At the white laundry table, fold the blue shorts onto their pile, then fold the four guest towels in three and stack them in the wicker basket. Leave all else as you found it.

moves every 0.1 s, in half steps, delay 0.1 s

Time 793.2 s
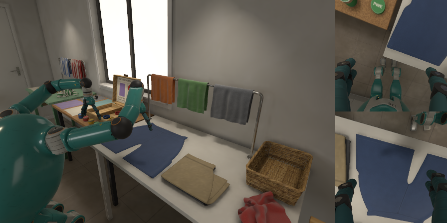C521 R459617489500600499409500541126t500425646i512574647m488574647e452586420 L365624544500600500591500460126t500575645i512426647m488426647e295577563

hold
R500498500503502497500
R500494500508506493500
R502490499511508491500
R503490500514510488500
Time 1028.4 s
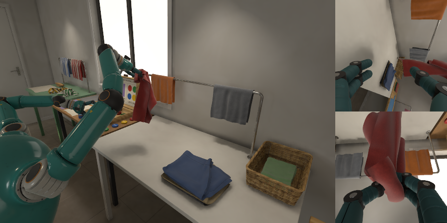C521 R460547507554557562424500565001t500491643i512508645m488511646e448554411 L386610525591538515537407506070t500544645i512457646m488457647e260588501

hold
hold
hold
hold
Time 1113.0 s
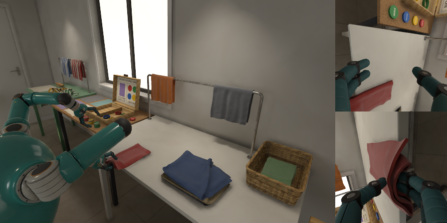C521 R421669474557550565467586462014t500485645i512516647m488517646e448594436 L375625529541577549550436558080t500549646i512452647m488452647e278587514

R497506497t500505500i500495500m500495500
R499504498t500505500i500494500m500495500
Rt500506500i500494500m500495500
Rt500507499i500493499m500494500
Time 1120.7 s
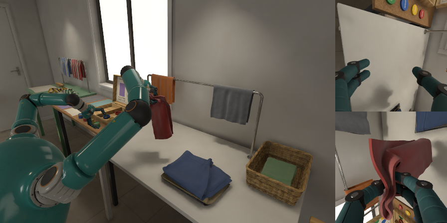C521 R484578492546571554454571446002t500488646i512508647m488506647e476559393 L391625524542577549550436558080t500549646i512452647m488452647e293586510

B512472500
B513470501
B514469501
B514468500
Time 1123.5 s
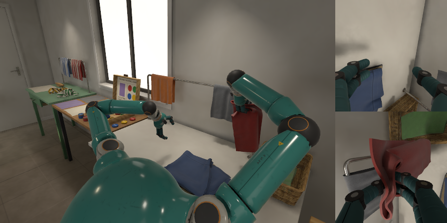C521 R596578459546571554454571446002t500488646i512508647m488506647e588559359 L502625490541577549550436559080t500549646i512452647m488452647e404586475

B510478500
B509480500
B508483500
B506485500
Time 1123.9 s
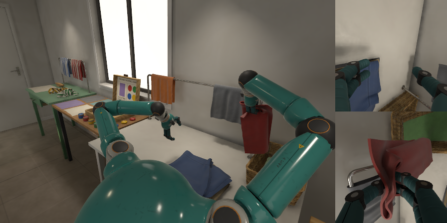C521 R606578456546571554454571446002t500488646i512508647m488506647e599559356 L513625487541577549550436559080t500549646i512452647m488452647e415586472

B505487500
B505490500
B504492500
B502495500
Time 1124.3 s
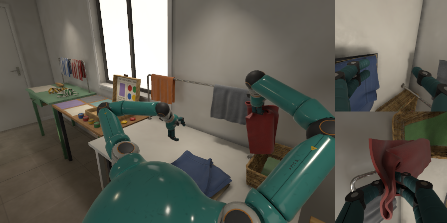C521 R611578454546571554454571446002t500488646i512508647m488506647e605559354 L518625485541577549550436559080t500549646i512452647m488452647e421586470

B501497500
hold
hold
hold
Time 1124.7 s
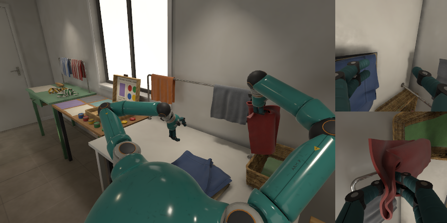C521 R612578453546571554454571446002t500488646i512508647m488506647e607559353 L519625485541577549550436559080t500549646i512452647m488452647e422586470

hold
hold
hold
R516500494
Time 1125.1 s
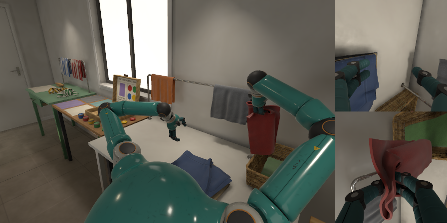C521 R612578453546571554454571446002t500488646i512508647m488506647e606559353 L519625485541577549550436559080t500549646i512452647m488452647e422586470

R532500488
R544500486
R546500489
R547500494
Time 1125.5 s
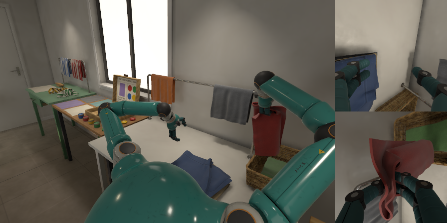C521 R620578451546571554454571446002t500488646i512508647m488506647e609560351 L519625485541577549550436559080t500549646i512452647m488452647e422586470

R550502499
R550504509
R553504518
R553506528
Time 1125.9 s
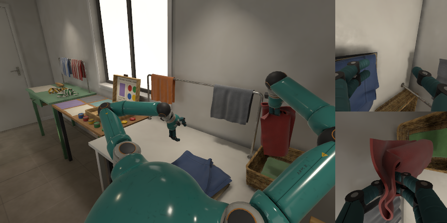C521 R631579452546571554454571446002t500488646i512508647m488506647e611563350 L519625485541577549550436559080t500549646i512452647m488452647e422586470

R555508537e492510533
R552510542e486510541
R548514543e484514548
R543522544
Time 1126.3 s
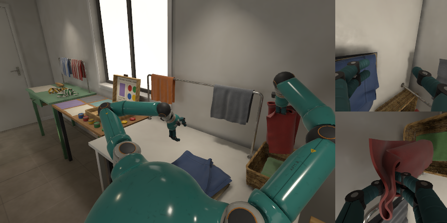C521 R642581460545571554454570446002t500488646i512508647m488506647e609566358 L519625485541577549550436559080t500549646i512452647m488452647e422586470

R541526544500500500500
R537534542
R533536538498500501500
R527536532
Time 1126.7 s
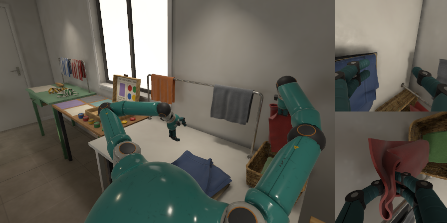C521 R651587470545572553454570445002t500488646i512508647m488506647e605571370 L519625485541577549550436559080t500549646i512452647m488452647e422586470

R523540527
R518540521
R516540518
R512536514
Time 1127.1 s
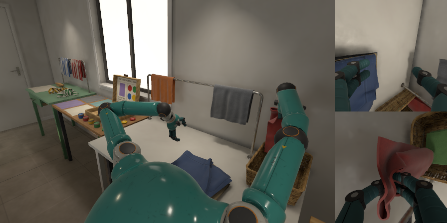C521 R656596475544572553453569445002t500488646i512508647m488506647e601577379 L519625485541577549550436559080t500549646i512452647m488452647e422586470

R509532511
R504520505
hold
hold
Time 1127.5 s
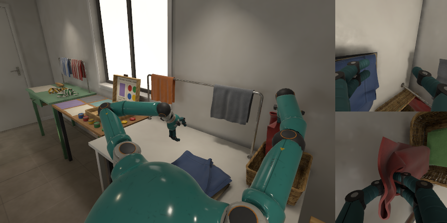C521 R657602477545572553453569445002t500488646i512508647m488506647e601581381 L519625485541577549550436559080t500549646i512452647m488452647e422586470

hold
hold
hold
hold
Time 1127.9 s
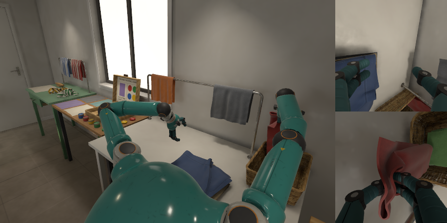C521 R657602477545572553453569445002t500488646i512508647m488506647e601581381 L519625485541577549550436559080t500549646i512452647m488452647e422586470

hold
hold
hold
hold
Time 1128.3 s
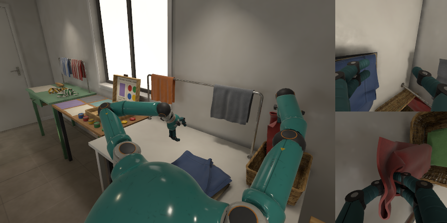C521 R657602477545572553453569445002t500488646i512508647m488506647e601581381 L519625485541577549550436559080t500549646i512452647m488452647e422586470

hold
hold
hold
hold
